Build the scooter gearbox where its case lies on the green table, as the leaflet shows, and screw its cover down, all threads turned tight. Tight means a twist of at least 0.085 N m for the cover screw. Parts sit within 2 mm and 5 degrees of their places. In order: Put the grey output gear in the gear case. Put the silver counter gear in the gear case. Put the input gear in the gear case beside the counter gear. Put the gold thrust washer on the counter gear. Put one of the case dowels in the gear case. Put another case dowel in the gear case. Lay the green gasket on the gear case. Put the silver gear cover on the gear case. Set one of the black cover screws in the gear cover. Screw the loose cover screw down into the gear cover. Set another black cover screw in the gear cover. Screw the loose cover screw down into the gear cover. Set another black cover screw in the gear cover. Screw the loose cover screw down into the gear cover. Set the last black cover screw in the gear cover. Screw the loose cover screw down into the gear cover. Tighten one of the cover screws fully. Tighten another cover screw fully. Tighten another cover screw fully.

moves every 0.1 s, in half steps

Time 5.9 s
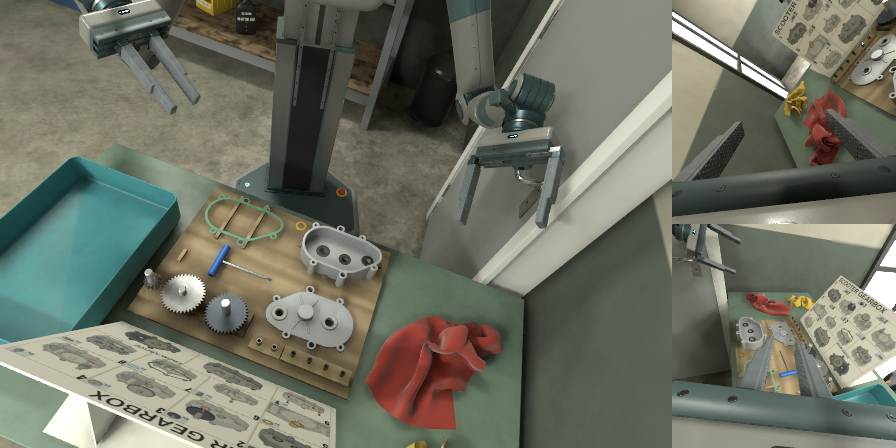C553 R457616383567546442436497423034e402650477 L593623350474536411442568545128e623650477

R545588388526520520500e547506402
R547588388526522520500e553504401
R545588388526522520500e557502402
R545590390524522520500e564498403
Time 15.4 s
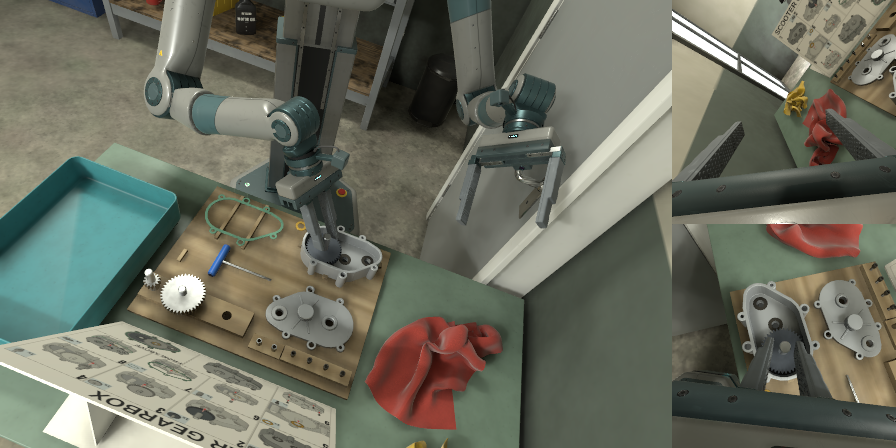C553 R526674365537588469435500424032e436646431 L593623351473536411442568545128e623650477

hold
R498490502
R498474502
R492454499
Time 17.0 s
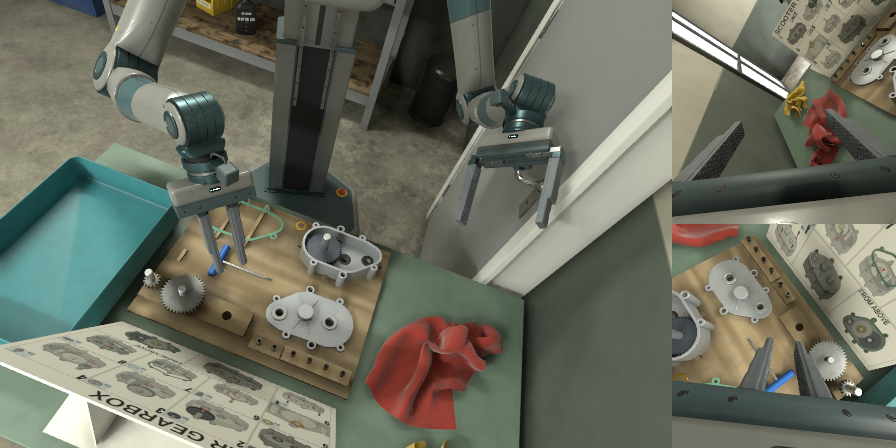C553 R479664339523589460413501452032e415636427 L593623350473536411442568545128e623650477

R381498438500526502500e470480493
R401502449500522502500
R426510461500516502500
R453514476500512500500
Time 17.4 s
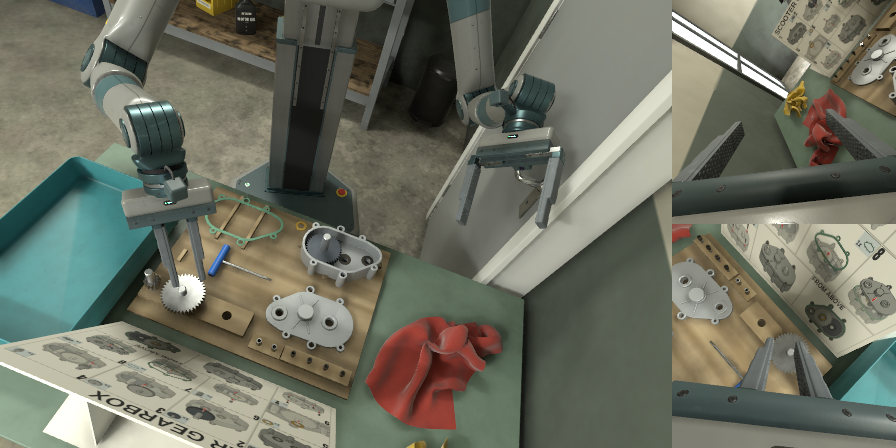C553 R463665330518589458408501462032e410633427 L593623350473536411442568545128e623650477

R474516489
R489512496
hold
hold
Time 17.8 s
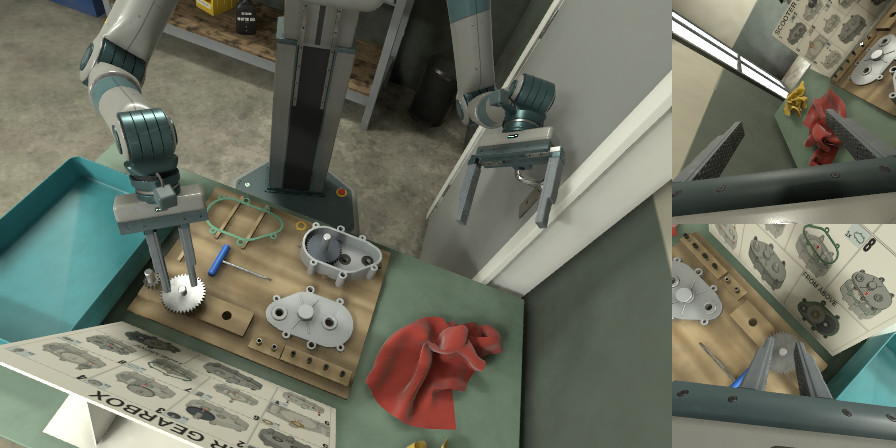C553 R461667329517589458407501464032e409633428 L593623351473536411442568545128e623650477

hold
hold
R500512502
R500526502
R500538502
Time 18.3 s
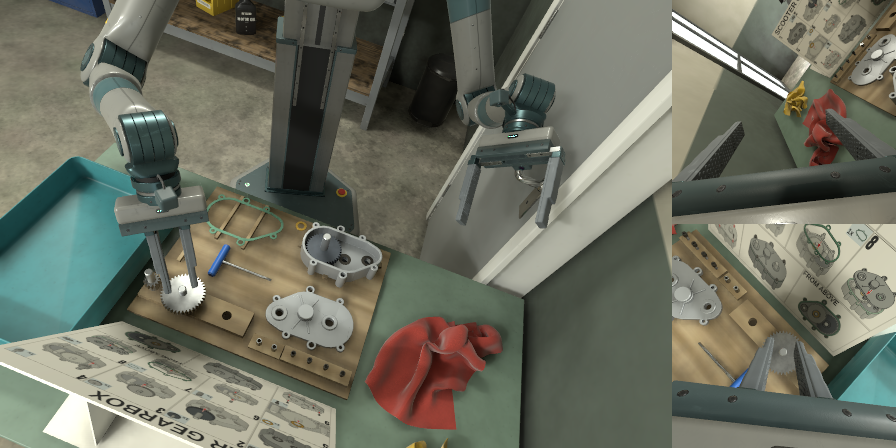C553 R461669329517589458407501464032e409634428 L593623350473536411442568545128e623650477

R500540502
R498532502
R498520500
R498510500
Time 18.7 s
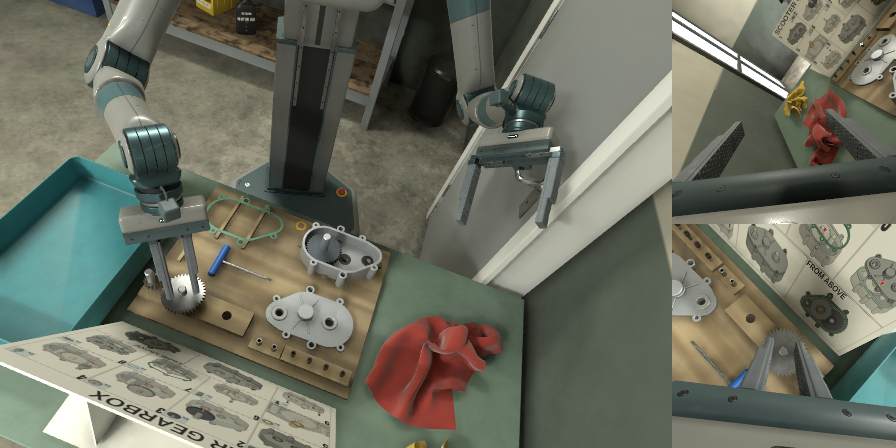C553 R461675329517589458407501464032e410635430 L593623350473536411442568545128e623650477

hold
hold
hold
R500498502
hold
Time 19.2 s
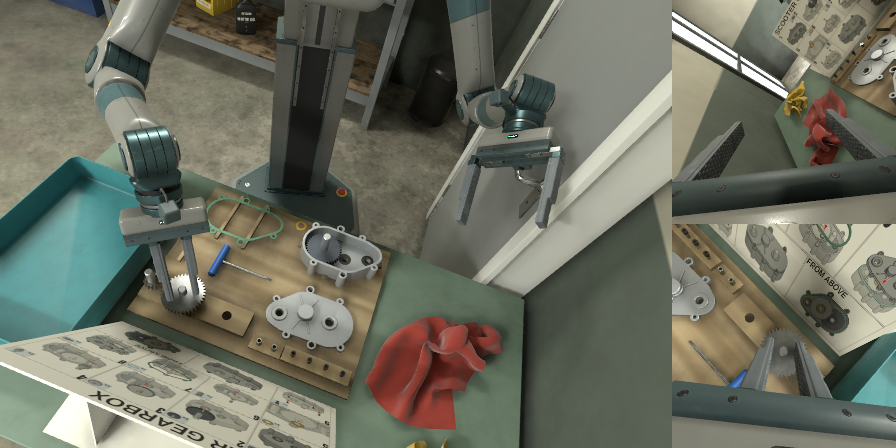C553 R461675329517589458407501464032e410636430 L593623350473536411442568545128e623650477

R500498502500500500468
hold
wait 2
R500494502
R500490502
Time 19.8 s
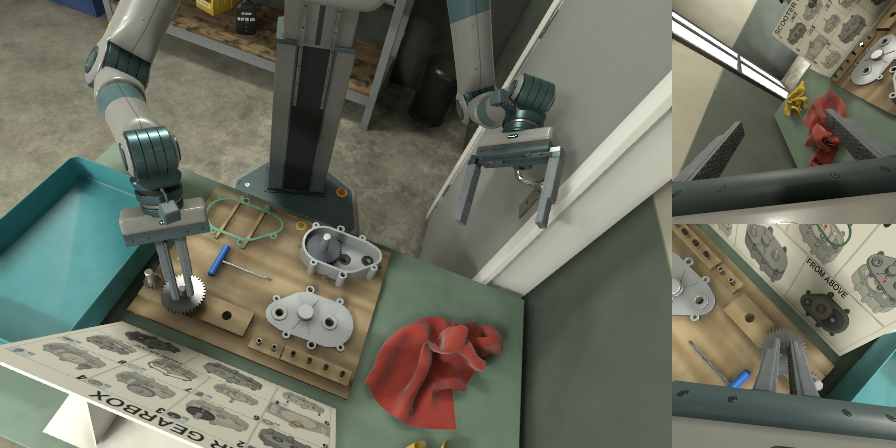C553 R461675329517589458407501464013e410636430 L593623350473536411442568545128e623650477

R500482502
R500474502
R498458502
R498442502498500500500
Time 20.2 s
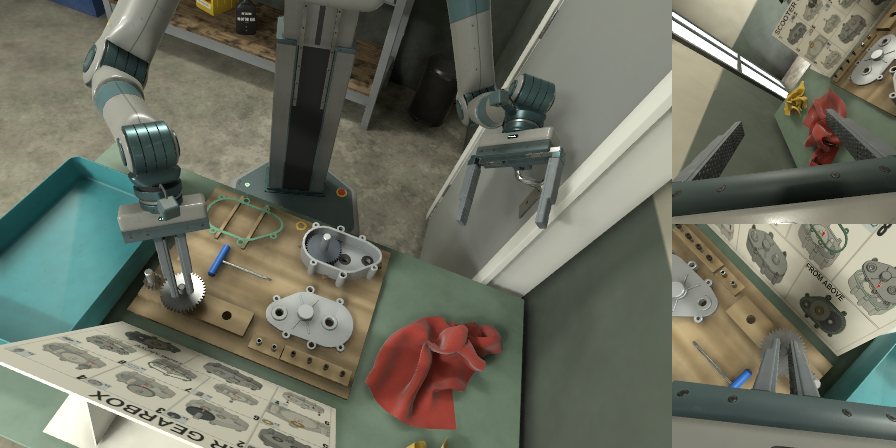C553 R461671329517589458407501464014e410635429 L593623350474536411442568545128e623650477

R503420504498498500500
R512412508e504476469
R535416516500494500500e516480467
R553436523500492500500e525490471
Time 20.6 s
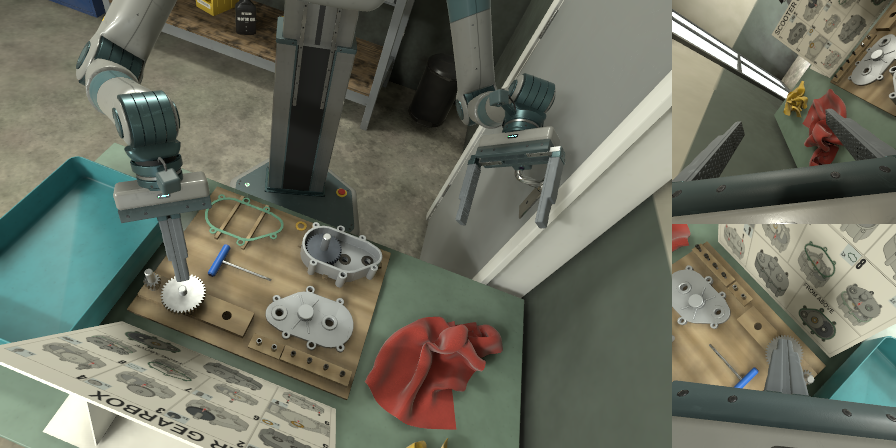C553 R463660330517589457407500463000e409631425 L593623350474536411442568545128e623650477

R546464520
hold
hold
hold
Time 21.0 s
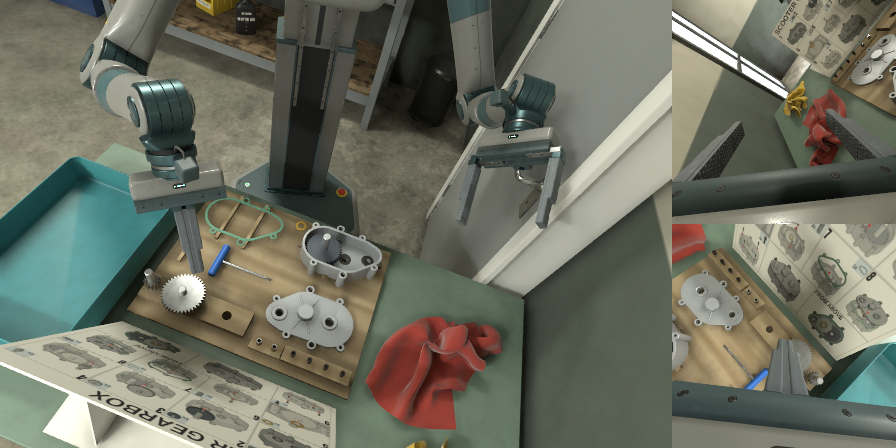C553 R469656332518589458408500460000e411631423 L593623350473536411442568545128e623650477

R498500502500500500532
R492508499
R485520497500502500500
R474536492500504500500
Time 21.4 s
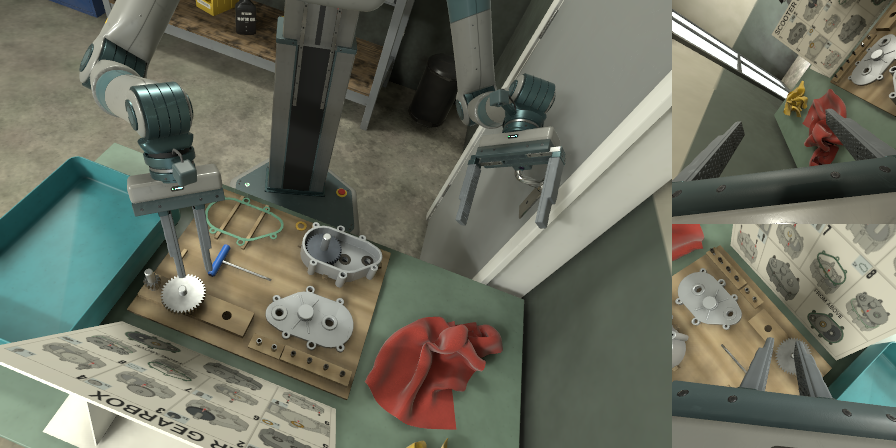C553 R468657332518589458408500461032e411631424 L593623350473536411442568545128e623650477

R468548490
R465550488500504500500
R470544491
R479532494500502500500
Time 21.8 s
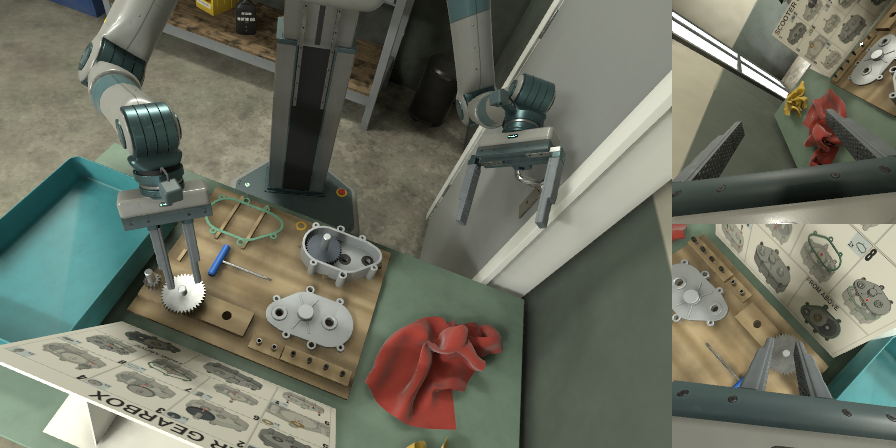C553 R463665329517589458407500462032e409633426 L593623350473536411442568545128e623650477

R487520496500502500500
hold
hold
hold
hold
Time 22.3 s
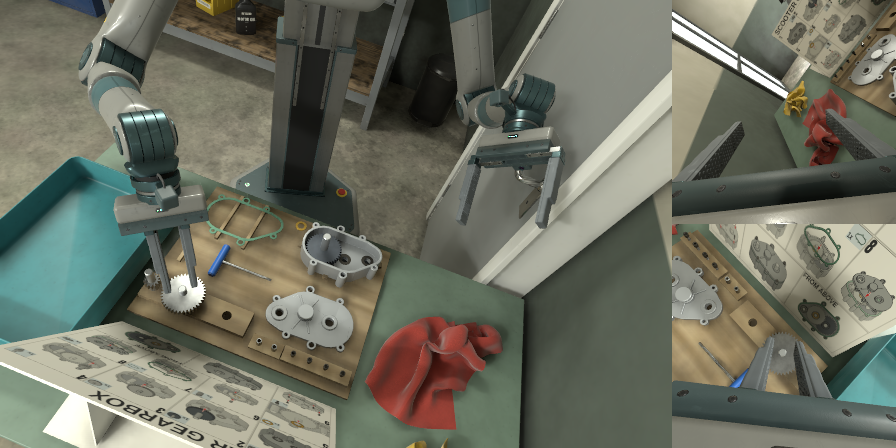C553 R461667329517589458407500463032e409633427 L593623350474536411442568545128e623650477

R500512502
R500526502
R501538504
R498540502
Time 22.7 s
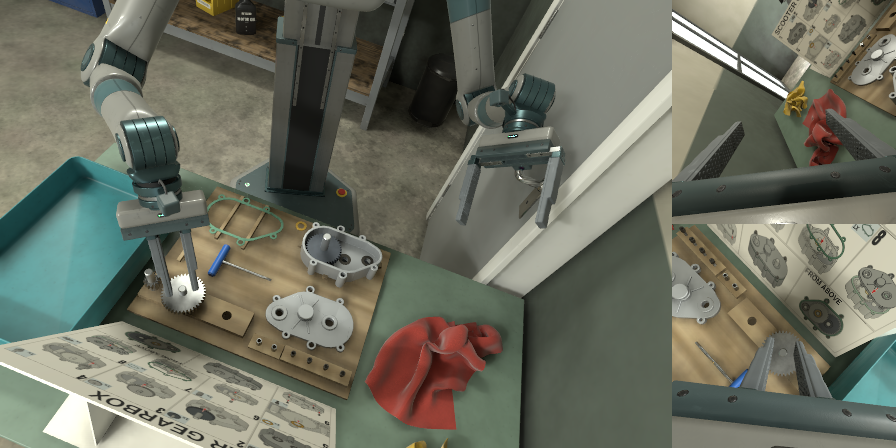C553 R461671329517589458407500463032e409634428 L593623350473536411442568545128e623650477

R499532504
R498522502
hold
R500504502
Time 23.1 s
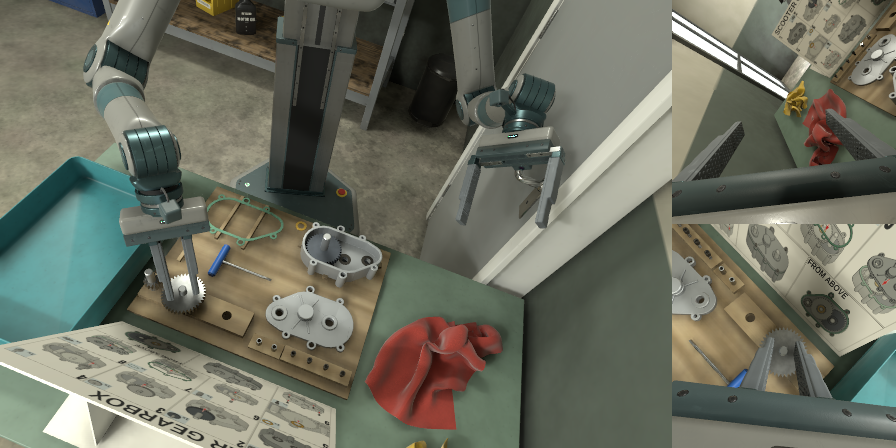C553 R461675329517589458407500463032e410635430 L593623350473536411442568545128e623650477

hold
hold
hold
R498498502500500500468
hold
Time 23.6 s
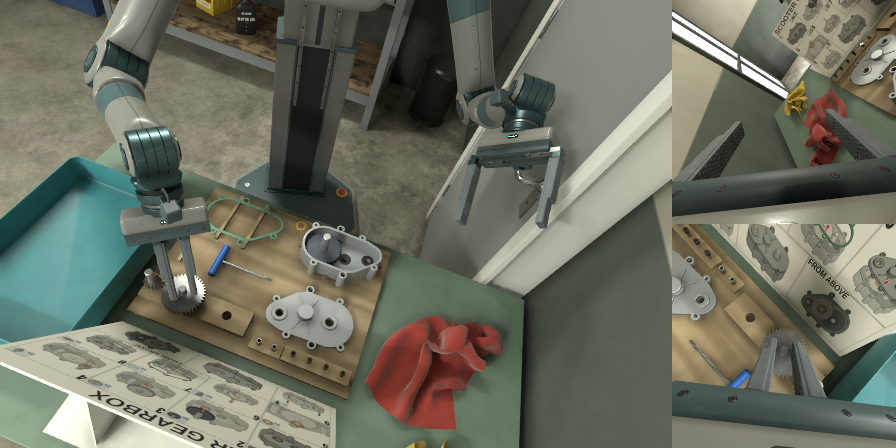C553 R461675329517589458407500463013e410635430 L593623350473536411442568545128e623650477

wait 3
R500494502
R500488502
R500478502
R500466502
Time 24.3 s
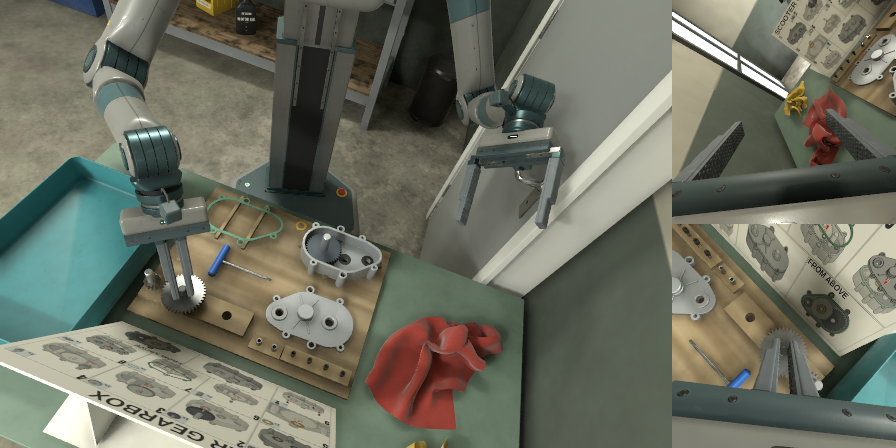C553 R461675329517589458407500463013e410635429 L593623350473536411442568545128e623650477

R500448502
R500432502e500484480
R507412505e503480473
R520404511500498500500
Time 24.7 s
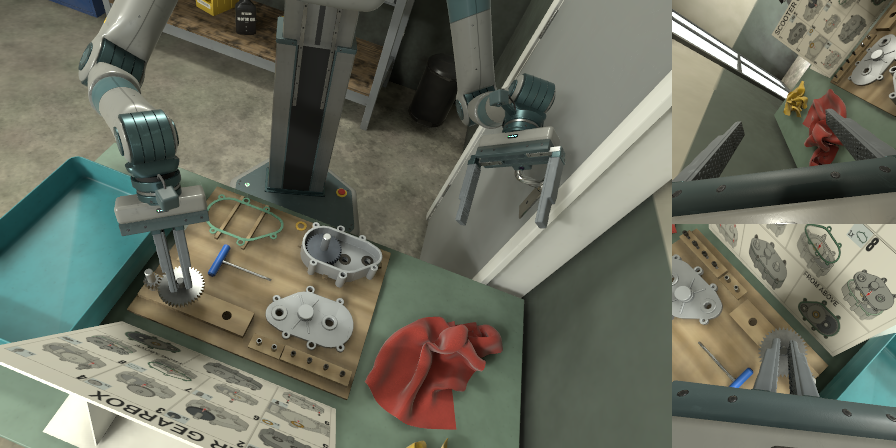C553 R461666329517589458407500463013e409633427 L593623350474536411442568545128e623650477

R551416521498494500500
R581438534498490500500
R610466547500486500500
R628482554500484500500
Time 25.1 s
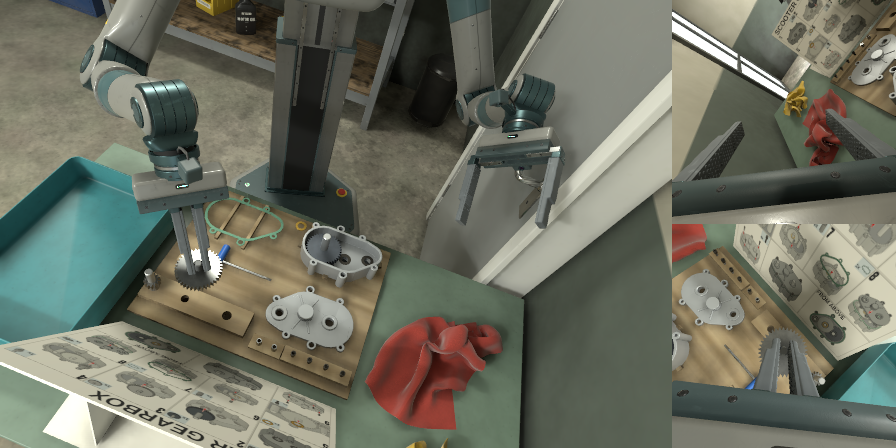C553 R472655333518589458409499459013e413631423 L593623350474536411442568545128e623650477

R637490559500482500500e553504476
R641494560500482498500e555502476
R639494560500482498500e556500474
R641496560500480498500e555492468
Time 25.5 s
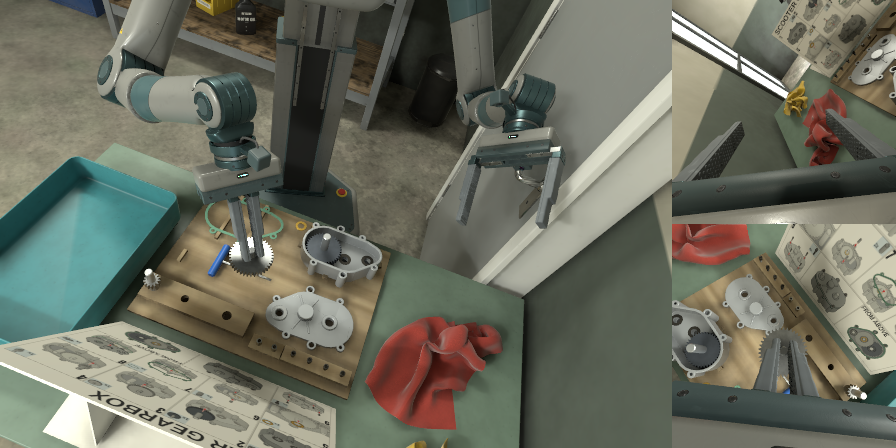C553 R491655341521589460412499452013e422632419 L593623350474536411442568545128e623650477

R639496560500480500500e561492467
R641494560500480500500e569492467
R639494560500482498500e569484463
R639496560500482498500e573486466
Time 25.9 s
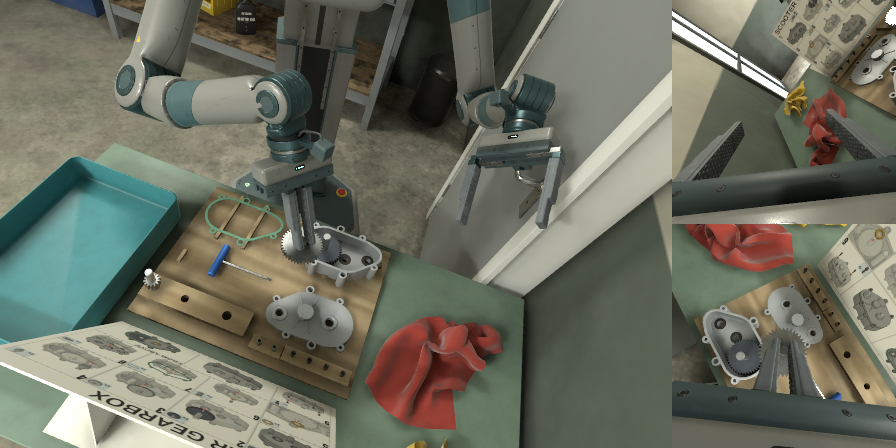C553 R516655351526589463418499442013e432631414 L593623350474536411442568545128e623650477

R632502557500482498500
R622512555500484500500
R589538541500488500500
R554562527
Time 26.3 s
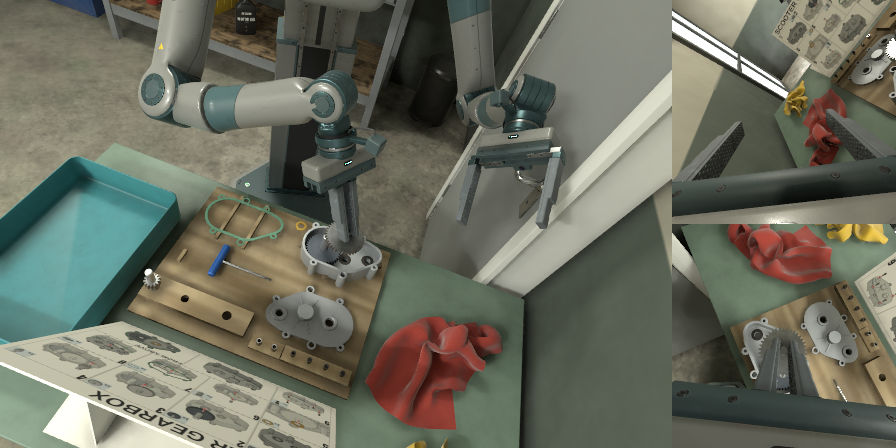C553 R536657359529589465424499435013e444631411 L593623350474536411442568545128e623650477

R521576515
R503572508500498498500
R497552505
R496532503
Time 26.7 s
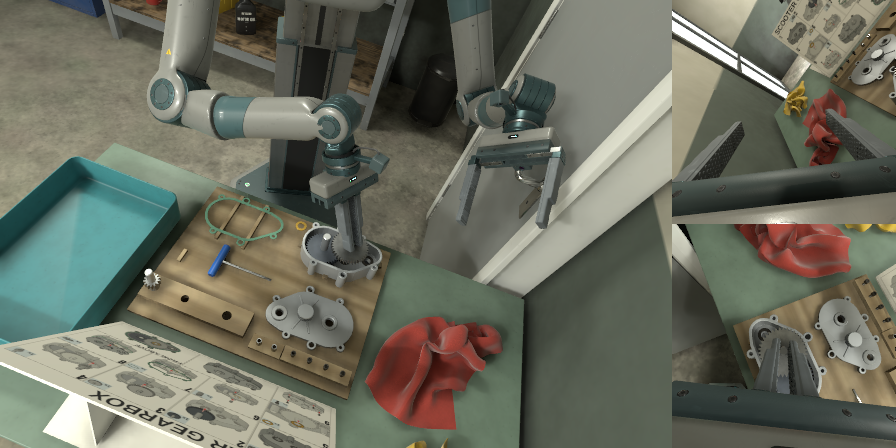C553 R539669361530589466425500434013e445635415 L593623350473536411442568545128e623650477

R498512502
hold
hold
hold
hold
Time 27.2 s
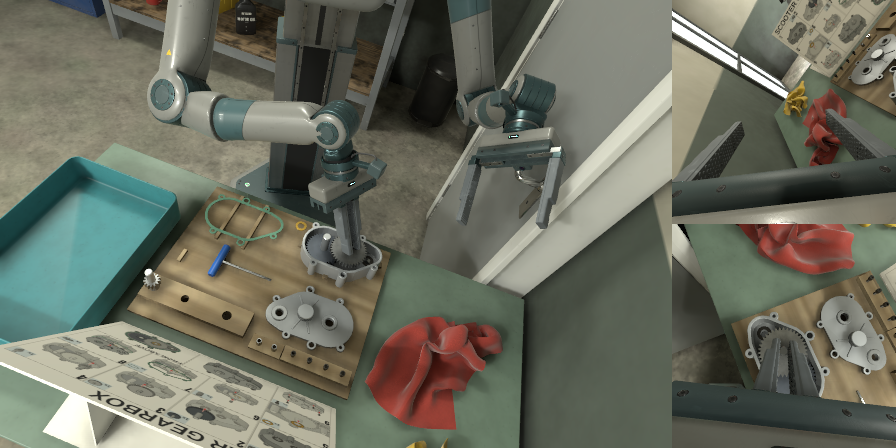C553 R539671361530589466425500434013e444636416 L593623350473536411442568545128e623650477

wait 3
R496494501
hold
hold
R498496502
R498498502
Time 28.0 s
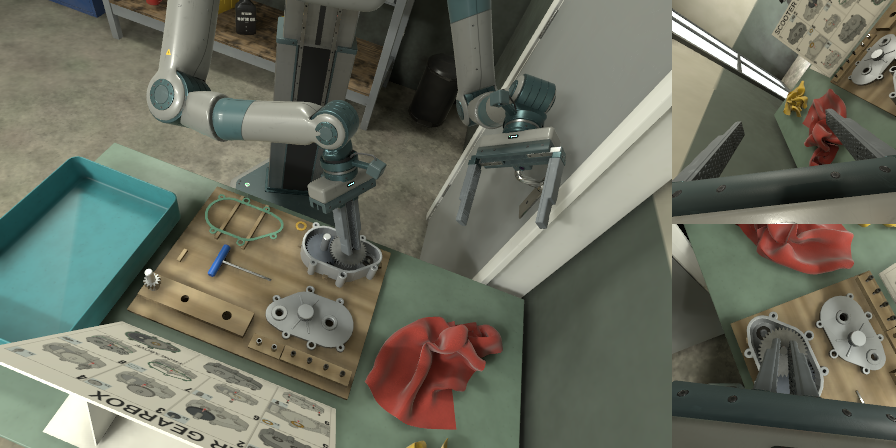C553 R539671361530589466425500434013e444636416 L593623350473536411442568545128e623650477

R498502502
R496504503
R496506503
R496508501
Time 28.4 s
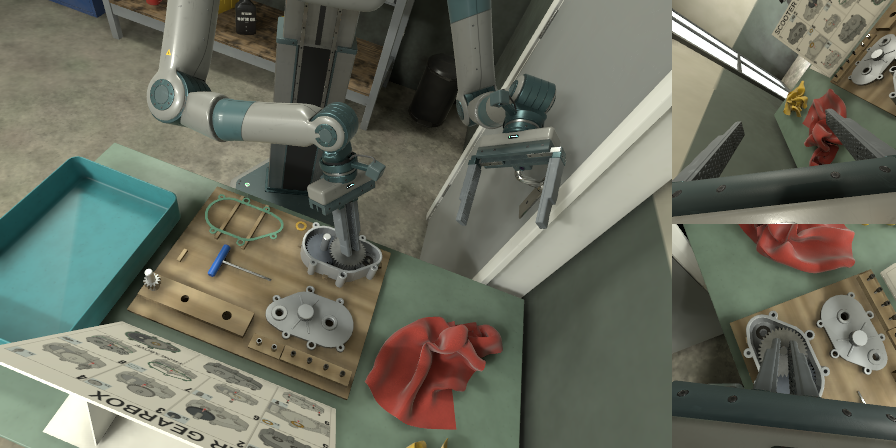C553 R539672361530589466425500434013e444636416 L593623350473536411442568545128e623650477

R498508502
R498510502
R496510503
R496508503
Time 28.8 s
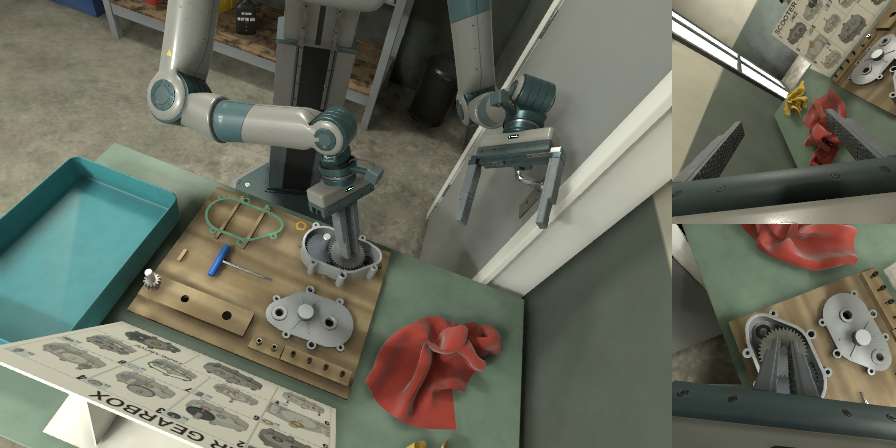C553 R539675361530589466425500434013e444637417 L593623350473536411442568545128e623650477

R496506503
hold
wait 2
R498496502500500500500
hold
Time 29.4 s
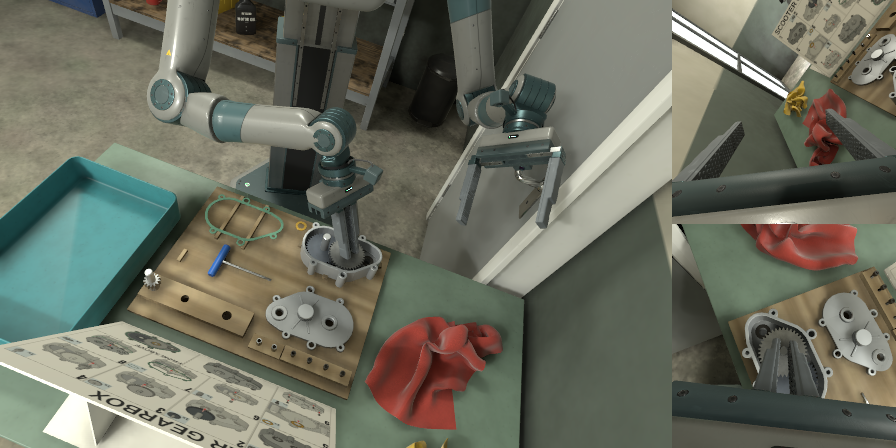C553 R539675361530589465425500434013e444637418 L593623350473536411442568545128e623650477

hold
hold
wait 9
R498498502500500500517
hold
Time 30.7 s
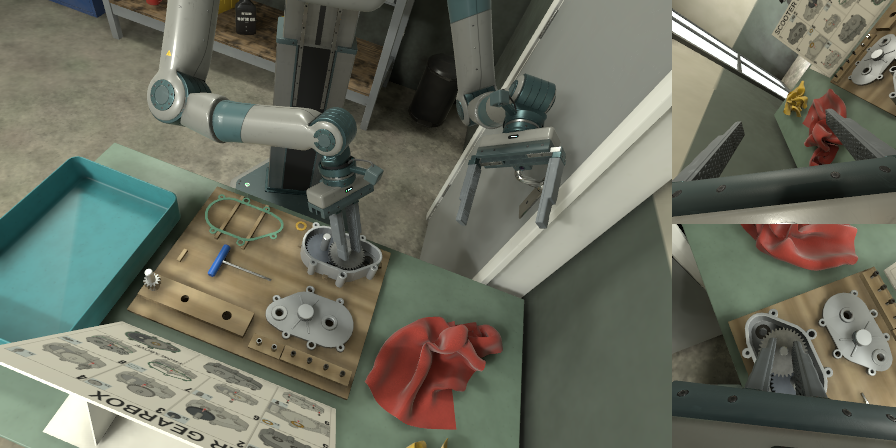C553 R539675361530589465425500434025e444637418 L593623350473536411442568545128e623650477

hold
hold
R498492500
R498478500
R494458499
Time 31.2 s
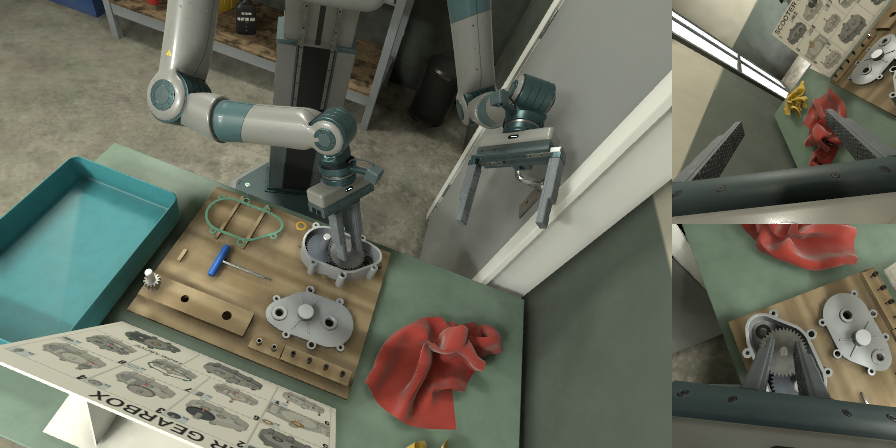C553 R539674361530589465425500434030e444636417 L593623350473536411442568545128e623650477

R486442499500502500500
R462440493502506500500
R430452482502510500500
R397468472502514500500
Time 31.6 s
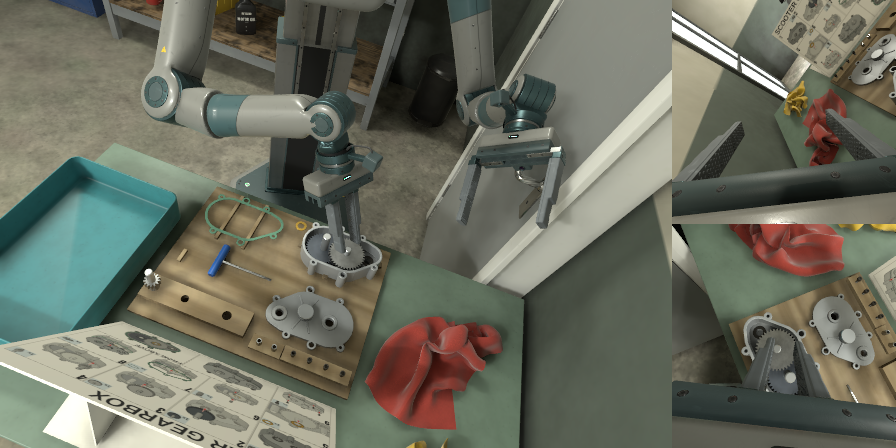C553 R536667360530589465424500435030e441634415 L593623351473536411442568545128e623650477

R376484468500516500500
R366492465500518502500
R361498464500518502500
R361498464500520502500
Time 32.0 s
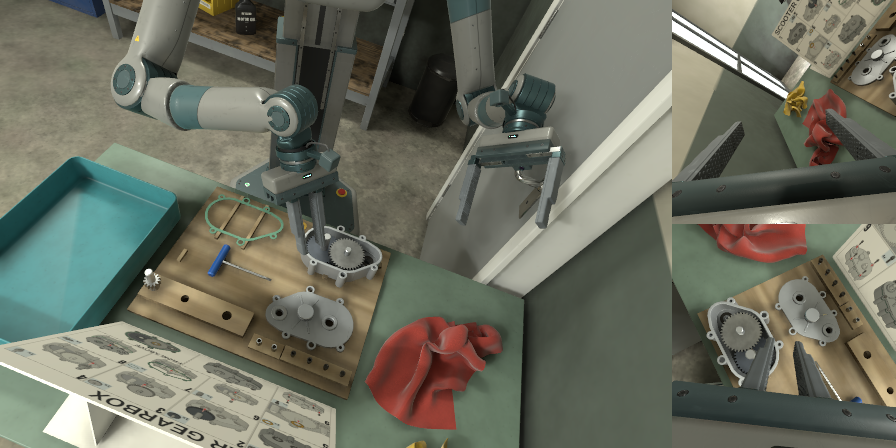C553 R515664354526589463418500443030e427632416 L593623350473536411442568545128e623650477

R361498462500520500500
R361498464500520500500
R361498462500518500500
R361498462500518500500e422482530
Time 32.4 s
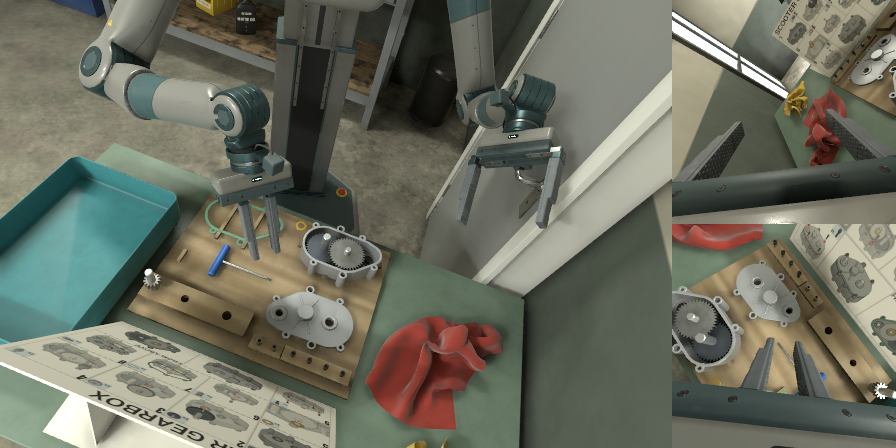C553 R493664347522589460412500452030e412629421 L593623350473536411442568545128e623650477

R359498463500518502500
R359498464500520502500
R359498464500520502500
R366498465500520500500
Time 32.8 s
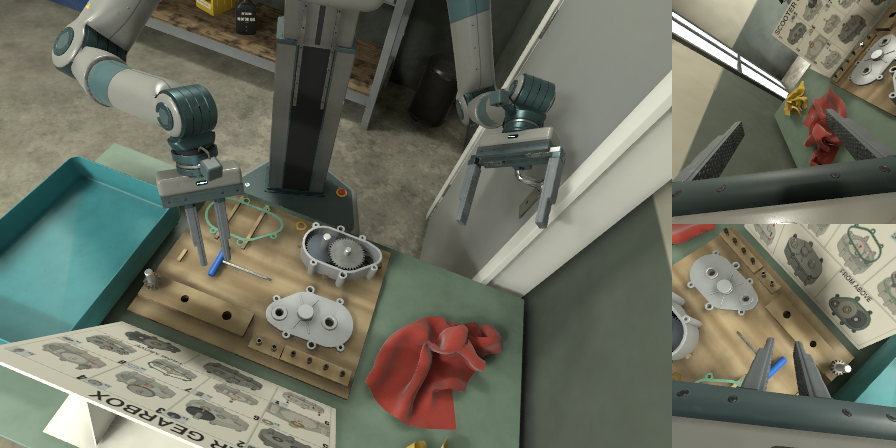C553 R471664341517590459408500461030e400625426 L593623350473536411442568545128e623650477

R374498466500518500500
R387498470500516500500
R406498474500512500500
R428498483500510502500
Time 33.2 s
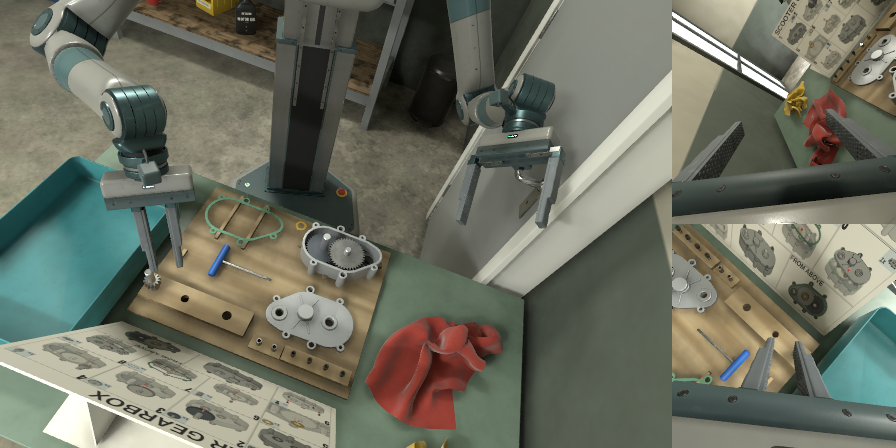C553 R452664336514590458405500470030e391621429 L593623350473536411442568545128e623650477

R451498489
R471498495
R486498499500502500500
hold
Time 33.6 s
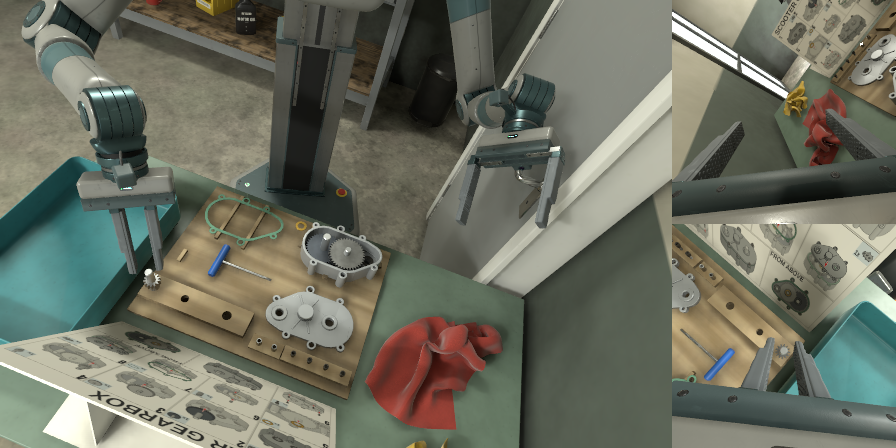C553 R446664334512590458404500472030e389620431 L593623350474536411442568545128e623650477

hold
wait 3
R502498502
hold
hold
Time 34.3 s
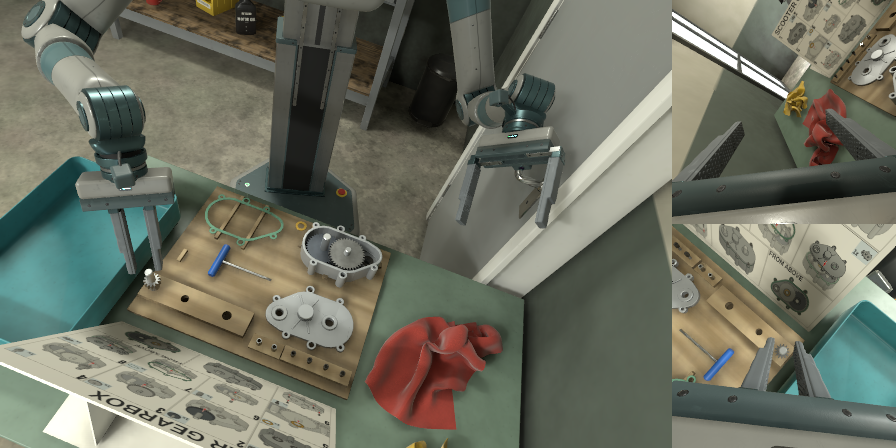C553 R446664334512590458404500473030e389620431 L593623350474536411442568545128e623650477

hold
R502516502
R500532502
R501548504
R500548502
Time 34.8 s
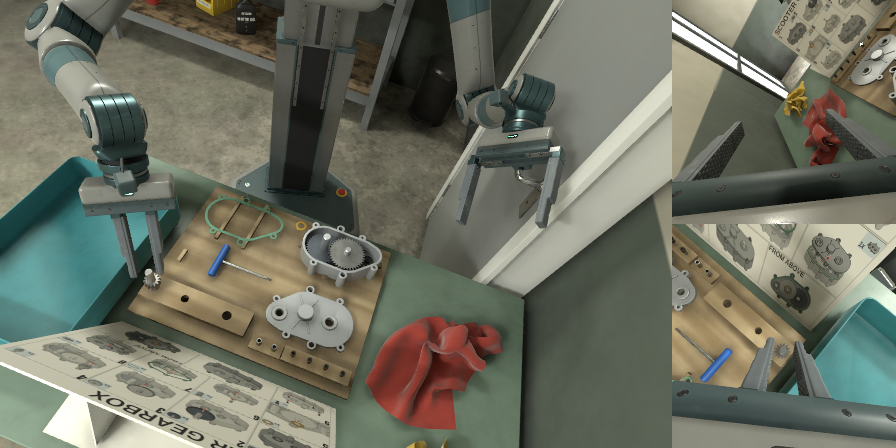C553 R446668334512590458404500473030e389621431 L593623350474536411442568545128e623650477

R502540502
R502528502
hold
R500504502
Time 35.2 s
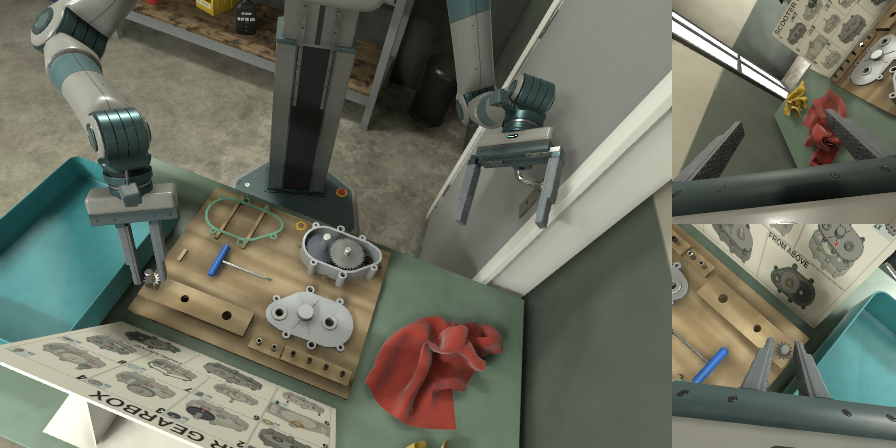C553 R446674334512590458404500473030e390623433 L593623350474536411442568545128e623650477

hold
hold
R500498502500500500470
hold
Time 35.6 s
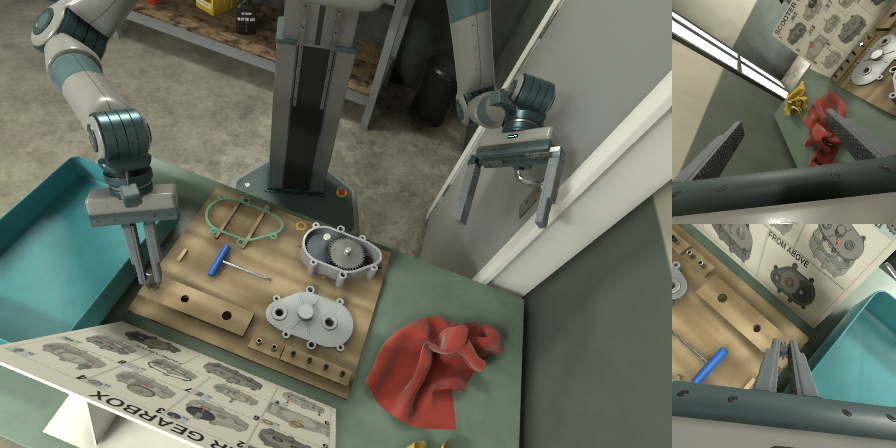C553 R446674334512590458404500473013e390623433 L593623350474536411442568545128e623650477

R500498502
hold
R500496502
R500490502
R500482502
R500474502
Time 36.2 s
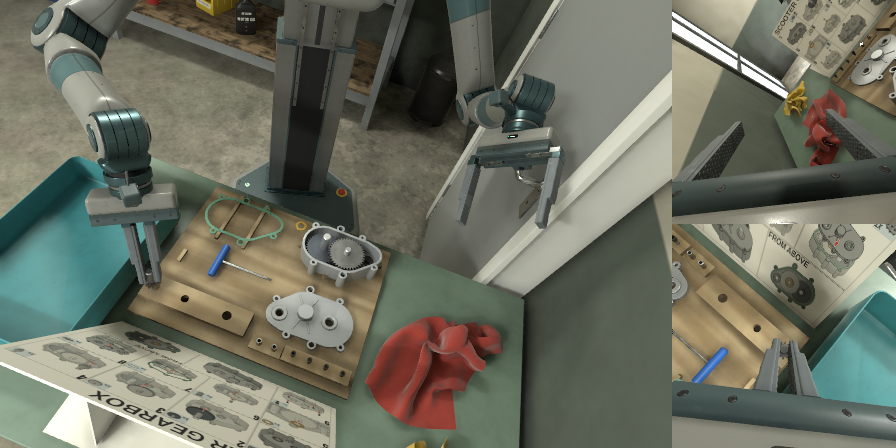C553 R446674334512590458404500473013e390623432 L593623350474536411442568545128e623650477

R500460502
R500444502
R505424503
R513410506500498500500
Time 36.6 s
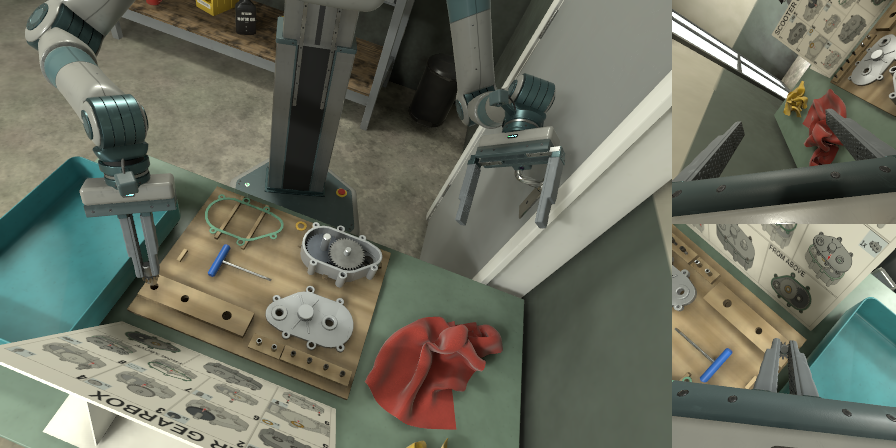C553 R446666334512590458404500473013e389621431 L593623350474536411442568545128e623650477

R537412512500492500500
R569430520500484500500
R603456528500478500500
R630476533500472500500
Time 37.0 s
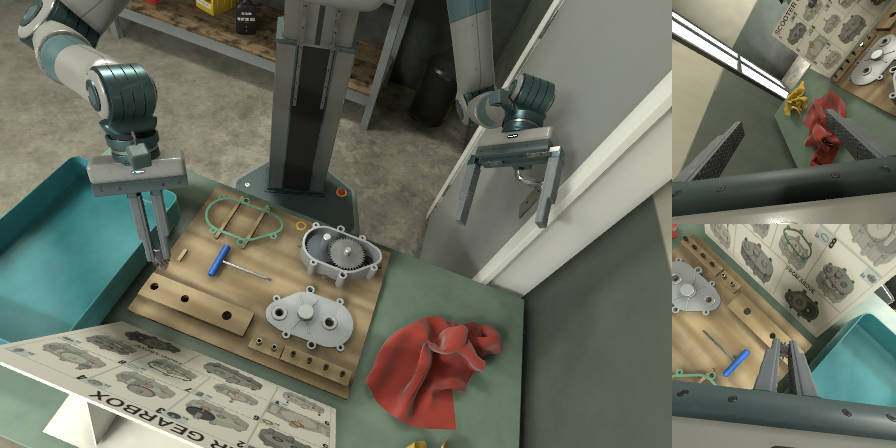C553 R454655336515590459406500467013e391618426 L593623350474536411442568545128e623650477

R643490537500470500500
R649494538500468500500
R650496540500468500500
R650496542500466498500e583524463
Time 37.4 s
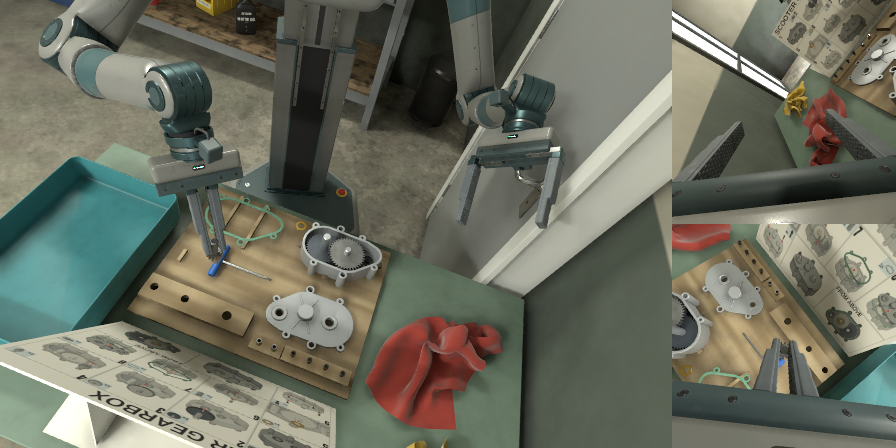C553 R477654342521590462413500451013e402620419 L593623350474536411442568545128e623650477

R648496542500466498500
R648496542500466498500
R648496540500468498500
R648498540500468500500
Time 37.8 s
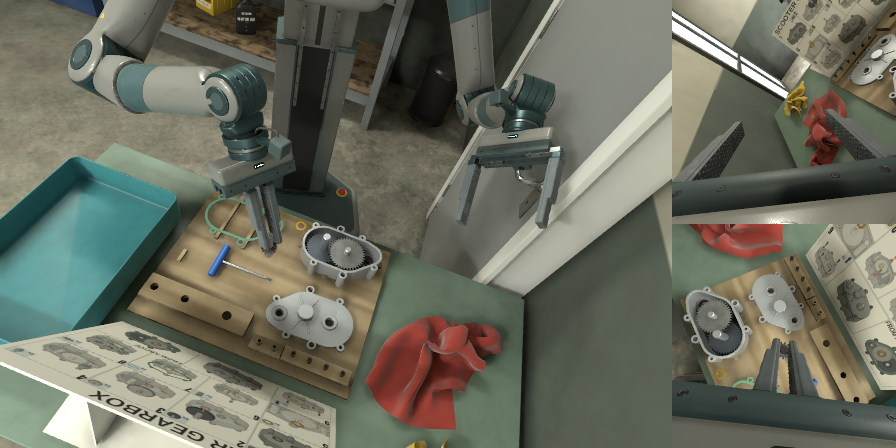C553 R501654348528590466423500436013e415624414 L593623350474536411442568545128e623650477

R648498540500468500500
R648496542500466500500
R648496542500466498500
R648496542500466498500
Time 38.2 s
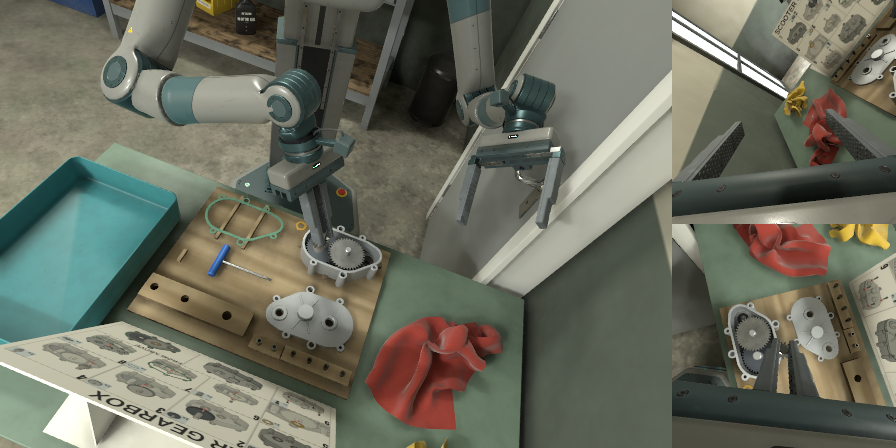C553 R522654354533590471434500425013e431624408 L593623350474536411442568545128e623650477

R644500541500468498500e608500478
R637506540498470498500
R612524535500476498500
R576552525500482498500
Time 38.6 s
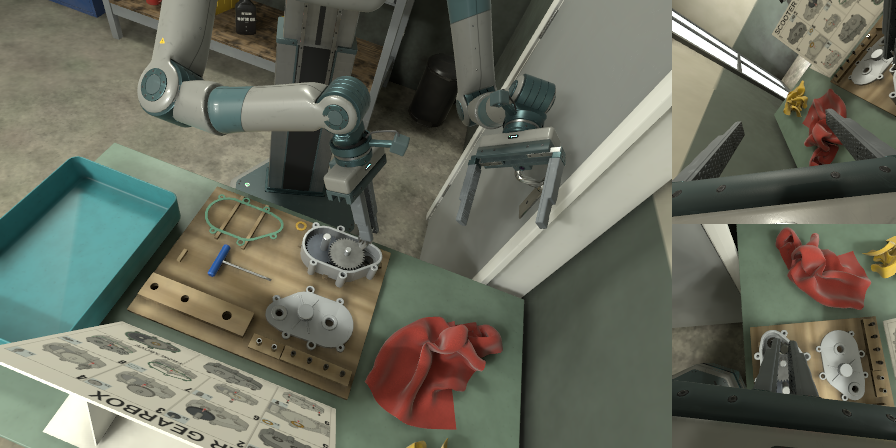C553 R547655360538590478450500414013e447624405 L593623350474536411442568545128e623650477

R537572514
R512578508
R501564504
R496544503
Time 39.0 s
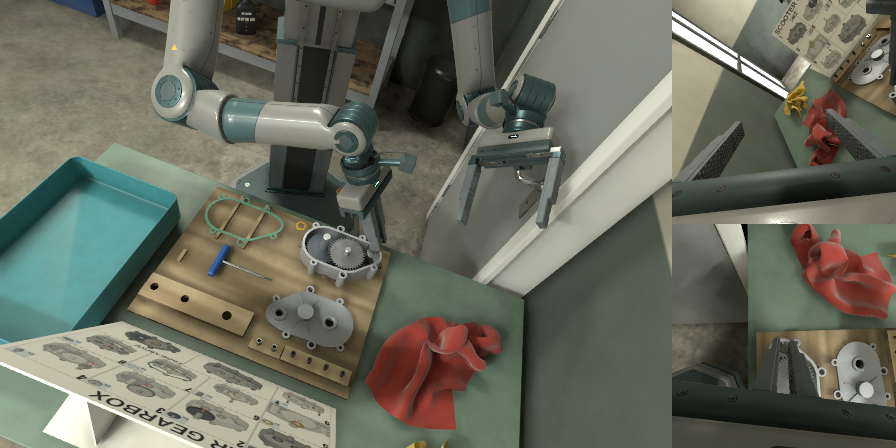C553 R552665362539590480453501411013e450628408 L593623350474536411442568545128e623650477

R498524502498500500500
hold
hold
hold
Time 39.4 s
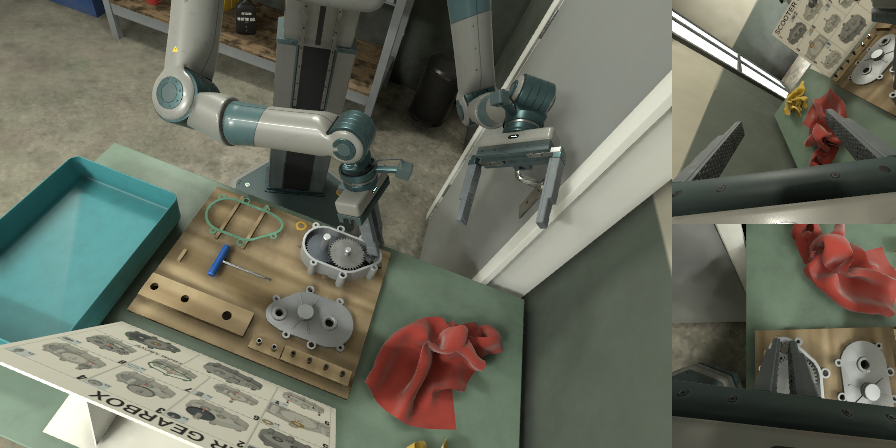C553 R552670362539590479453500411013e450629409 L593623350473536411442568545128e623650477

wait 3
R496496501
hold
hold
R496498501
hold
R496502501
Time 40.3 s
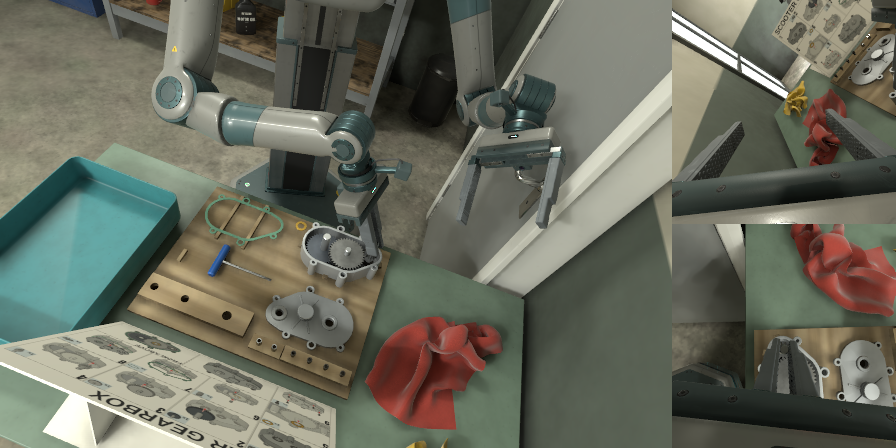C553 R552670362539590479453500411013e450629409 L593623350473536411442568545128e623650477

R498506502
R498508502
R498510502
R498508502
